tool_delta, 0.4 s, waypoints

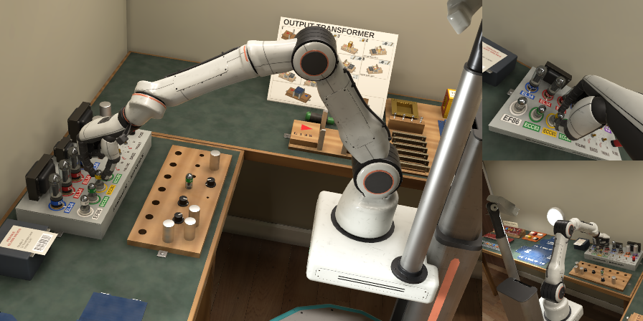R -291 1046 1358, -3 100 1, -94 -3 34, 4, tips 22 48 176, 23 84 178, 9 64 89, -15 61 79, -32 60 72. Base. Camera 1152, 5 58 81, 100 -9 0

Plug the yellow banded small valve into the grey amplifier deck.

R500499504500500500496t503527490i504474489m500500500r500500499l501500500 B500500500
